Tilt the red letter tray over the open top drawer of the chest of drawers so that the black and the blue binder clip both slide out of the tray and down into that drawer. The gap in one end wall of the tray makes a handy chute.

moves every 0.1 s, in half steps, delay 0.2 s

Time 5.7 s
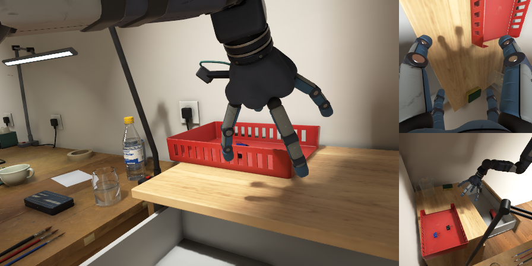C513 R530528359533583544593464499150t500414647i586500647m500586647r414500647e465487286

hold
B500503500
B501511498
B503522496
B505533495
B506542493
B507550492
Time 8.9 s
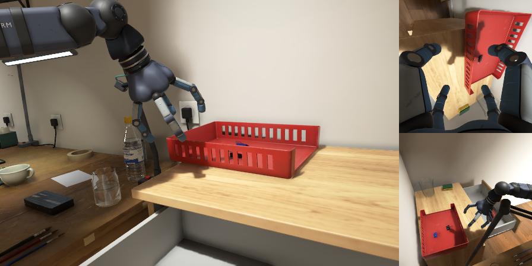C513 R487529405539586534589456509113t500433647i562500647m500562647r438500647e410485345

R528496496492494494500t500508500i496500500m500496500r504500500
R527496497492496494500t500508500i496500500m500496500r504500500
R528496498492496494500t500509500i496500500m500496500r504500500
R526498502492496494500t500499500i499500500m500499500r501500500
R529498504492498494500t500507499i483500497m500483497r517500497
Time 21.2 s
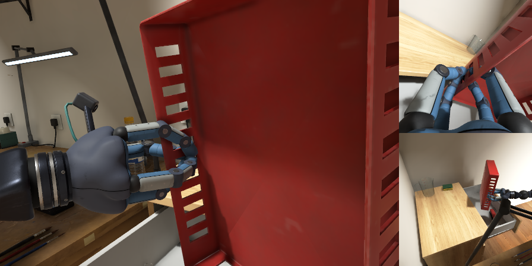C513 R494530340586507551549518415000t500492644i509504643m496507642r489495644e396489320

R501498498
hold
Rt500512493m510485491r521517486
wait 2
R505498504494500501500
R511494508494500505500
R522488514489500512500
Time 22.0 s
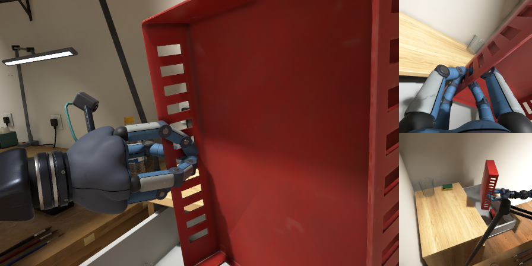C513 R495530340586510551549517414000t500492644i509505643m497507643r489495644e396489320

R537484517484500518500m511485491
R555476520480502525500
R571472522475504531500
R580470519475506534500
R587470516477506532500
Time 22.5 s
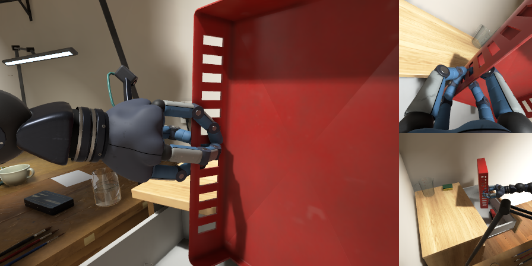C513 R509525345580538546544514411000t500492644i509504644m498507643r489495644e396490324

R591472511477508532500
R592474510475512534500i481484487m512485490
R589474507475516531500
R581476507476520527500
R560474509474518526500
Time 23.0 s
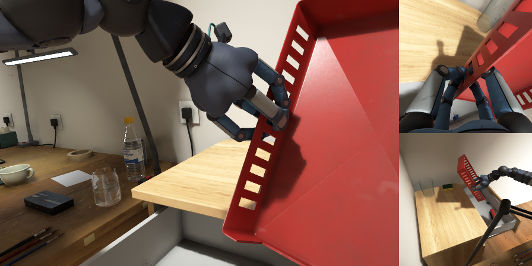C513 R531520347568568528531508405000t500492644i509504644m499507643r489495644e424480325

R538472513472514522500
R513472517472506514500
R490474520473500507500
R478476521472490504500i477487484m505482488
R471478526472480504500m500481488
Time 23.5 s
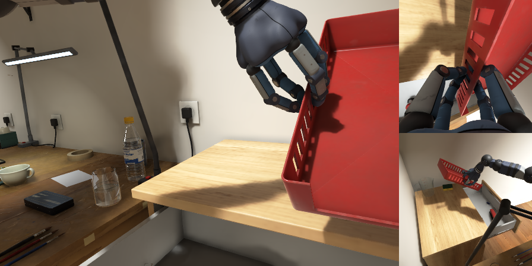C513 R539513351555583505522491403001t500492644i513501646m506510645r491499643e439470339

R466482530473474503500i474489483m496482489r517511489
R463488535475468504500
R461496536476464502500m495482489r517510489
R465500539476464500500
R464510543477462498500t501511493i474490482m493482489
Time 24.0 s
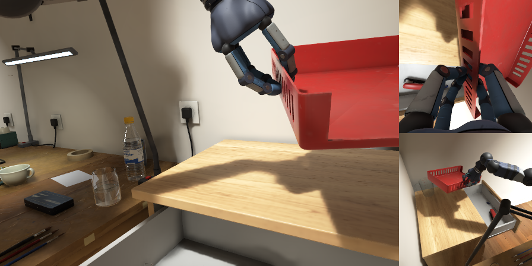C513 R529509361550586501547473416001t500493644i514499647m508509644r491501643e438467352

R469514546480460498500
R469522546481460496500
R472524552482460494500t501511493i473491482m491482489r516509490
R472530556485460494500t502511493
R472532559489460492500t502511493i473492481m490482489
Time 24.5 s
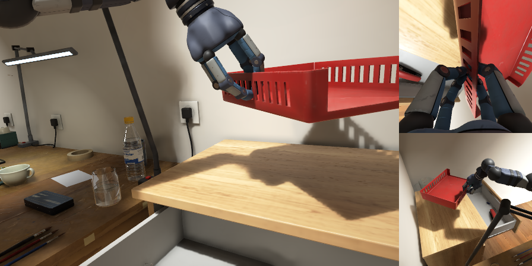C513 R520514374550586503574459446001t500492644i514499646m508509644r492501643e431470357

R471534560489460492500t502511493m490482489r516508490
R470536562489460492500t502511493m489482489r515508490
R473540564490458493500t502511493m488482489r515507490
R473544564492458494500t503511493i473493481
R477538560494464495500t503511493m487482489
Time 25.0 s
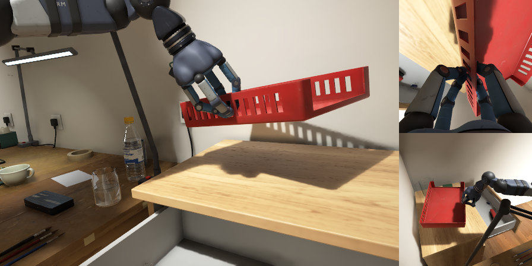C513 R512524392551585512586451483001t500492644i513499646m507509644r492502643e422476356

R482530551495470496500t503511494i473494481r514506491
R490522537497478498500t503511493m486482488r514505491
R492512524501486498500t503511493m485482488
R496504512503492500500t503511493i473495481m484482488r513504492
Rt504511493r513503492
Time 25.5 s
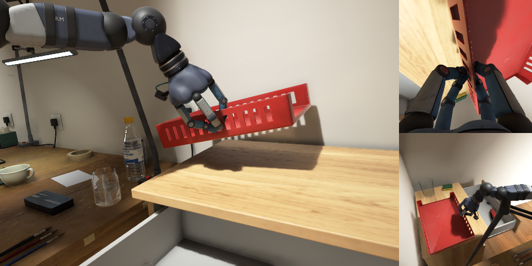C513 R508533404548586519586450508001t500492644i513499646m507509644r493503643e421477358

Rt504511493i472496480m483482488
Rt504511493r513502492
R502500501506500499500t504511493m482482488
R503508502506502502500t504511493i472497480r513502492
R506520505507506507500t504512493m481482488
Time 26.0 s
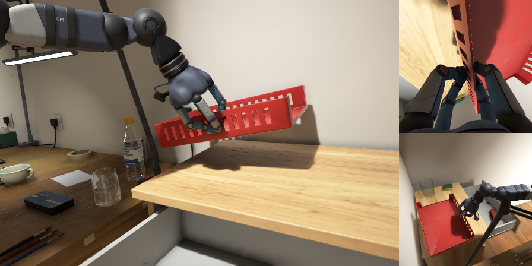C513 R508533405548586520586450509001t500492644i513499646m507509644r492502643e421477357

R511532508509510511500t504512493r513501492
R513544509509512514500t504511493i472497480m482481487
R513548509511514515500t504511493i472498480
R511546508511512515500t504511494r514501492
R508540506509508511500t504511493
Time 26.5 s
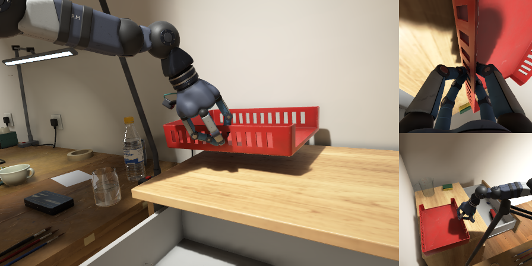C513 R510544407539590521592461498002t500492644i512500646m505510645r491501644e431470360

R504530505t504511493i472497479
R499520502t504511493r515502491
R498514499t504511493
R500510497t504511493e525464513
Rt504511493e522468511
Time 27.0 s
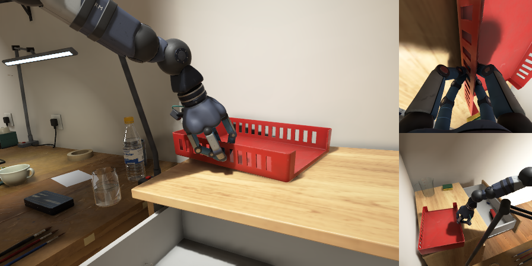C513 R510552407535591522594466494001t500492644i512500646m505509645r491501644e440460364

R502500501t504511494r514502492
Rt504511494
Rt504511494i472498479
R502500501t504511494m483480486
Rt504511493
Rt504511493
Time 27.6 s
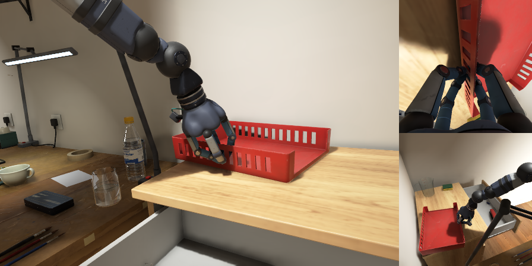C513 R510552407535591522594466494001t500492644i512500646m505510645r491501644e442455365

Rt502506497i484499491m492489494r507501497
Rt500500501i499500500m500499500r501500500
R502502501502500501500t500499500i501500500m500501500r499500500
R502502501
Rt500499499i500500499m499501499r499500499
Rt500498500i500500499r498500500
Rt500494500i504500499m499505500r495500500
Rt500487501i510500499m497511500r489499501
Rt500485501i512500500m495514501r488499502
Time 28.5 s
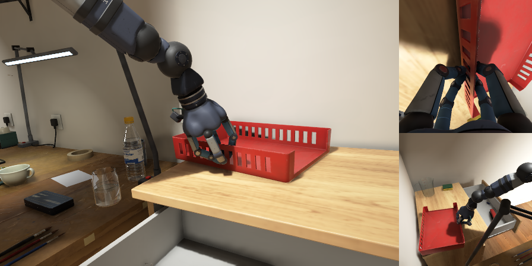C513 R510552407535591522594466494007t500490645i515501646m505512645r489501644e443456365

Rt500491501i508500501m496509501r491499502
Rt500497501i503500501r495500502
Rt500500501
R502496501t500495501i504499501m500505501r493500501e491514496
R503484502t500491500i508499500m500508500r490500500e472540484
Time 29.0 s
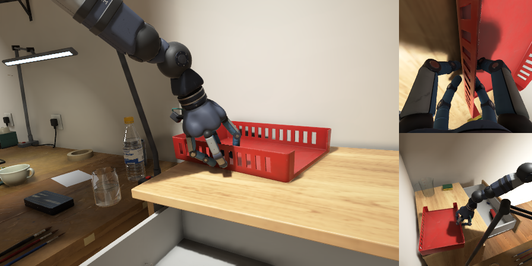C513 R510552407534591523594466493032t500476646i525501646m500524646r477500646e442456365

R502468501t500488500i511500500m500511500r488500500e459554478
R498454499t500488500i512500500m500512500r488500500
R497442498t500489500i512500500m500513500r488500500
R494434495
R485432489
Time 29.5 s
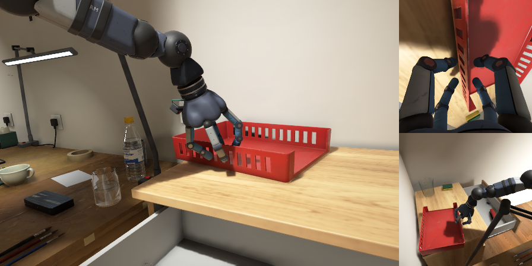C513 R510544408534591523594466494057t500463647i536500647m500536646r464500647e434468359

R479436485
R475448484
R476460485
R482474487
R489484492
